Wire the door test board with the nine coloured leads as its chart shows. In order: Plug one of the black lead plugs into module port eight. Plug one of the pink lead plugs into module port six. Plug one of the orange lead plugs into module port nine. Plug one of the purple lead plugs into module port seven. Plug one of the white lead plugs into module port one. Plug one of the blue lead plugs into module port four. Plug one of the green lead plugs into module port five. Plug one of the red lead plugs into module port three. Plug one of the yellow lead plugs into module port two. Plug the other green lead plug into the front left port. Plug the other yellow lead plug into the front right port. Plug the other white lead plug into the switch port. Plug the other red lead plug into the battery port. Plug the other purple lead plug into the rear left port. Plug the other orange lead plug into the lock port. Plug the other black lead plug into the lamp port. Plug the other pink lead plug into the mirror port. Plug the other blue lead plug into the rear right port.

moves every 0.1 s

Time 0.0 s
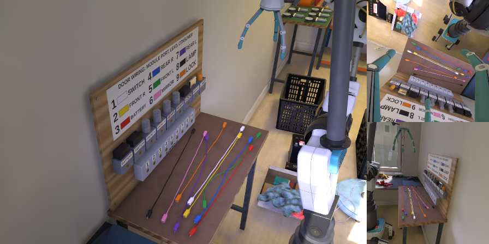C535 R578621552500600500444500417175t500404700i583548700m417548700e657592551

R500499498
R499504496t500506500i495497500m505497500
R497513492t500512500i490494500m510494500
R496515491t500512500i490494500m510494500
R497512493t500511500i491495500m509495500
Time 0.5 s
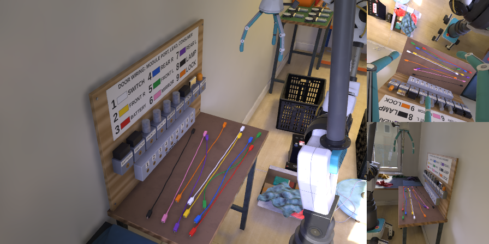C535 R577624550500600500444500417156t500415700i573542700m427542700e657592551

R499505495t500511500i490495500m510495500
R500501497t500511500i491495500m509495500
Rt500511500i491495500m509495500
Rt500511500i491494500m509494500
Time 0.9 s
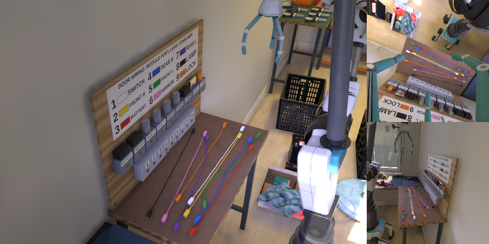C535 R577626550500600500444500417130t500430700i562536700m438536700e658592551

Rt500511500i491494500m509494500
Rt500511500i490494500m510494500
Rt500511500i490495500m510495500
R500498497t500511500i490495500m510495500
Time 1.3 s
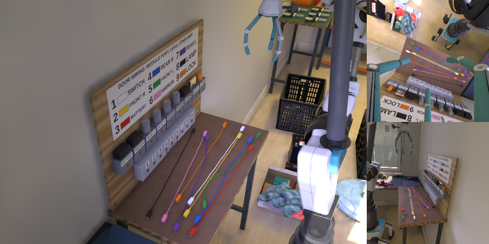C535 R577626550500600500444500417100t500445700i550528700m450528700e658592551

Rt500512500i490494500m510494500
Rt500512500i490494500m510494500
Rt500512500i490494500m510494500
Rt500512500i489494500m511494500
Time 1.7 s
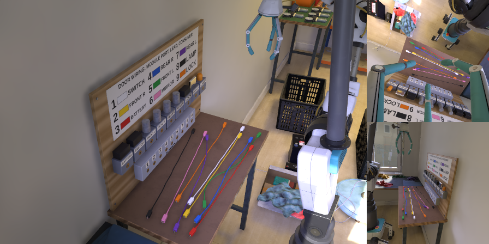C535 R577625549500600500444500417070t500460700i537521700m463521700e657592551

Rt500512500i489494500m511494500
Rt500513500i489494500m511494500
Rt500513500i489494500m511494500
Rt500506500i489493500m511493500
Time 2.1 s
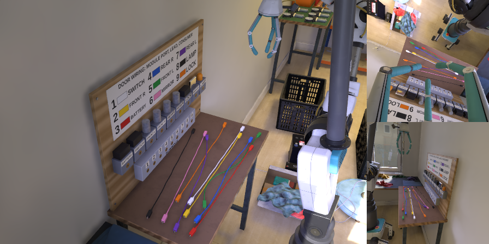C535 R577625549500600500444500417038t500477700i523514700m477514700e657592551

Rt500505500i495497500m505497500
Rt500503499i498499499m502499499
Rt500510497i491495496m509495496e502499504
Rt500501500i498499500m502499500
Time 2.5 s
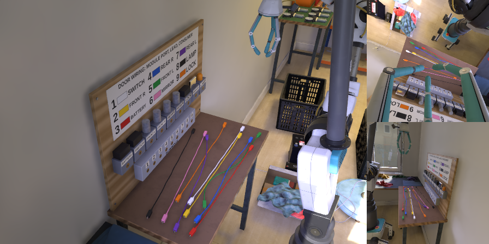C535 R577625549500600500444500417021t500484699i515509698m485509698e657592551

Rt500498501e504494504
R500500498e505492504
Re506489504
Re506488504
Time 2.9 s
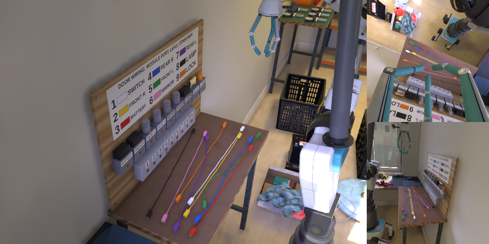C535 R577625549500600500444500417022t500483699i515509700m485509700e659590551

Re507487504
Re507486504
Re508484505
Re508483505
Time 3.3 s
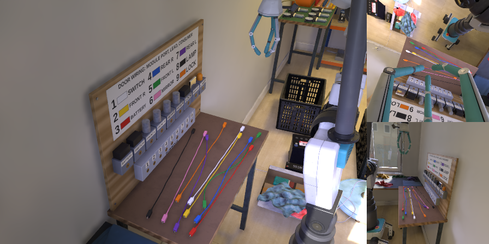C535 R577625549500600500444500417022t500483699i515509700m485509700e661585552

R500500498e508481505
Re508480505
Re508479505
Re508479506
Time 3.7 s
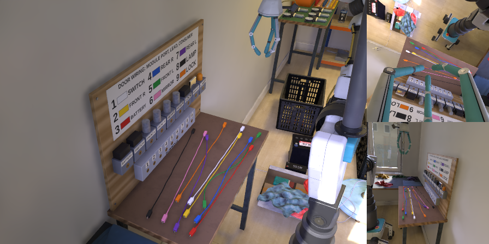C535 R577626549500600500444500417022t500483699i515509700m485509700e663578552

Re507479506
Re507479506
Re507479506
R501499498e506479506
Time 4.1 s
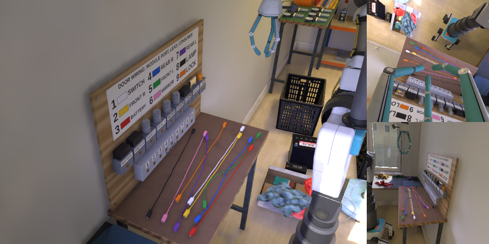C535 R577626549500600500444500417022t500483699i515509700m485509700e664571553

Re506479506
Re505479507
Re505479507
Re504479507
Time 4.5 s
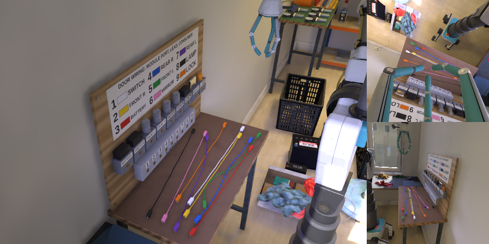C535 R577626549500600500444500417022t500483699i515509700m485509700e666564555

Re503479507
R500499498e503479508
Re503478508
Re502478508
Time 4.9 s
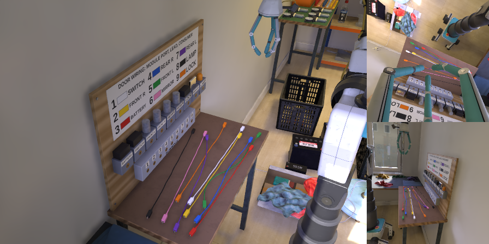C535 R577626549500600500444500417022t500483699i515509700m485509700e666556556

Re502478508
Re502479508
Re501479509
Re501479509
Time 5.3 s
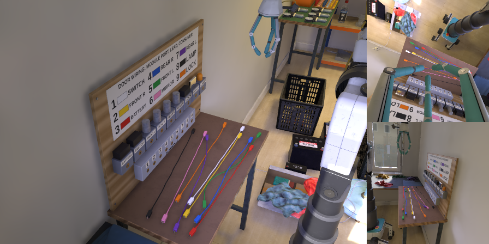C535 R577626549500600500444500417022t500483699i515509700m485509700e666549558

Re500479509
R500498498e500479509
Re499480508
Re500483508
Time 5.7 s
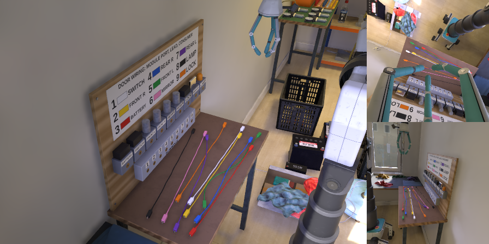C535 R577625549500600500444500417022t500483699i515509700m485509700e665542560

Re500486507
R501498498e501489506
Re501491506
hold
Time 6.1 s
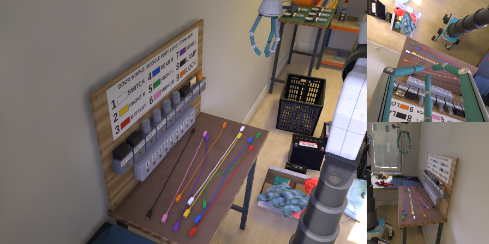C535 R577625549500600500444500417022t500483699i515509700m485509700e664537561

Re501494505
hold
hold
hold
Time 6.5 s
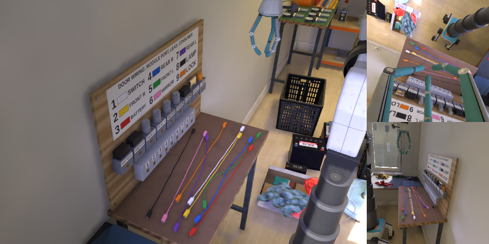C535 R577625549500600500444500417022t500483699i515509700m485509700e663535562

hold
B499500501
B494503509
B483509526
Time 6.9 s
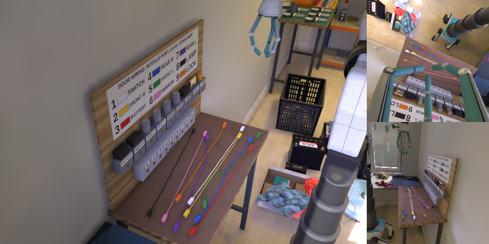C535 R576626548500600499445499416022t500483699i515509700m485509700e663535562

B470515545
B461519557
B459520560
B463518555
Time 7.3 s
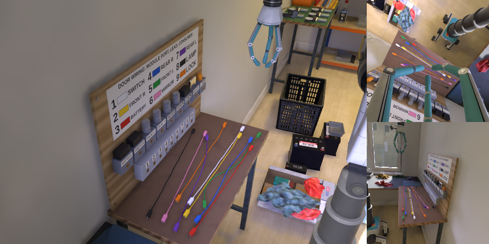C535 R571625522500600500459500409022t500483699i515509700m485509700e654534552

B472512541
B486505521
hold
hold
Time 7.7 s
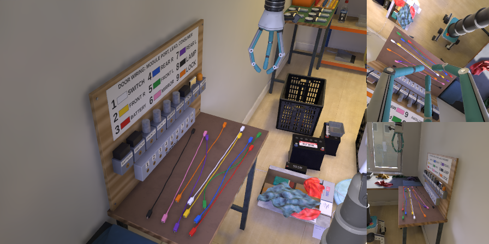C535 R570625515500600500464500407022t500483699i515509700m485509700e652535548

hold
hold
hold
hold
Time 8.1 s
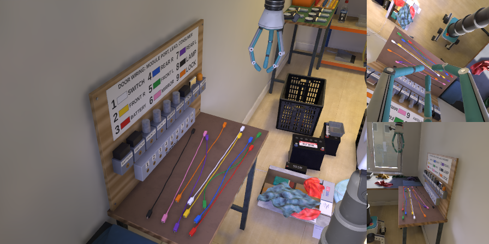C535 R570625516500600499464499407022t500483699i515509700m485509700e652535548

hold
hold
hold
hold
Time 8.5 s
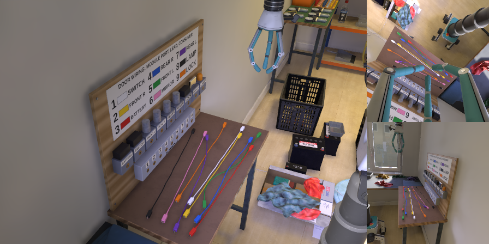C535 R570625515500600500464500407022t500483699i515509700m485509700e651535547

hold
hold
hold
hold
R500499499499500501500
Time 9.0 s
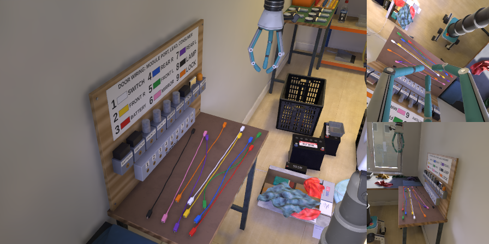C535 R570625516500600500464500407022t500483699i515509700m485509700e651535548

R499500500498500502500
R497502502496501503500e509507507
R495504505494501505500e513508508
R492505507492501508500e517511511
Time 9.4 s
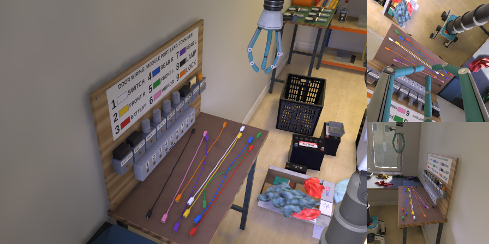C535 R569626517496600495464494407022t500483699i515509700m485509700e653536549

R490506510490501510500e522516515
R487507513489502513500e526520517
R485509516487503515500e529525519
R482510519486503517500e531529521
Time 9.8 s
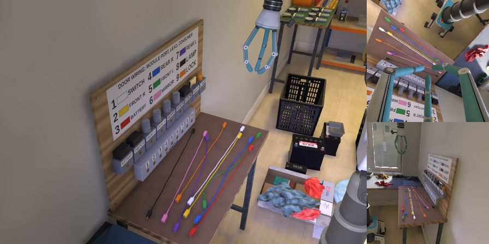C535 R563629520483597483464478409022t500483699i515509700m485509700e660541553

R480511521485504520500e533534522
R477512525486505522500e535539524
R476514528486507524500e536544524
R475516531486508526500e535550524
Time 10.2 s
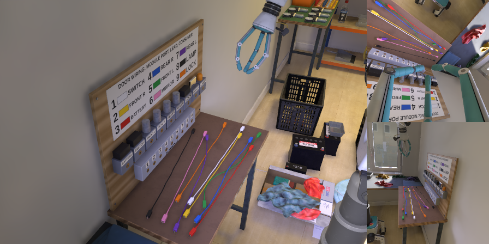C535 R556632526463588471466458416022t500483699i515509700m485509700e670551560

R474520534487510527500e534555523
R473524536488512527500e532562523
R474530538490514527500e528566521
R475537537492515525500e523569519
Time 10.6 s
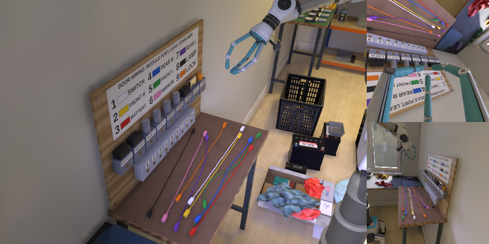C535 R545638539434567466473436428022t500483699i515509700m485509700e679568566

R476545535494517523500e518572517
R478553531496518520500e513577515
R479562526498519517500e506579512
R479569520501519513500
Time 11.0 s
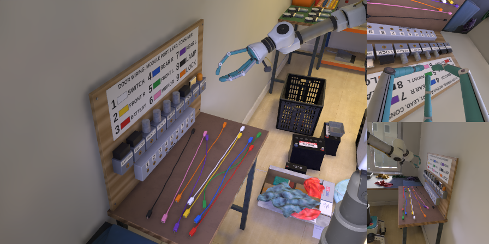C535 R537654550416549477476427436022t500483699i515509700m485509700e684590571

R478575515505520510500
R477575514511520506500e482575505
R477572516517520501500e475571502
R479567520523519495500e468563500
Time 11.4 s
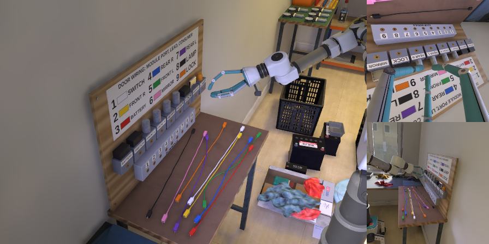C535 R530676558410543499468432434022t500483700i515509700m485509700e680613573

R484568522529517488500e464553500
R492564524531514481500e462542499
R500559522533510476500e460534498
R506554519532506471500e459529497
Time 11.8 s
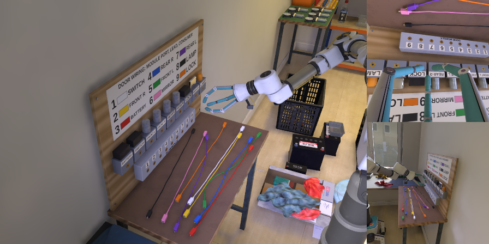C535 R527697567421555527448463423022t500483700i515509700m485509700e668629573

R512550514532503467500e459523497
R516544509530499464500e458518497
R521539504528496461500e458513497
R523532501526493460500e459509497
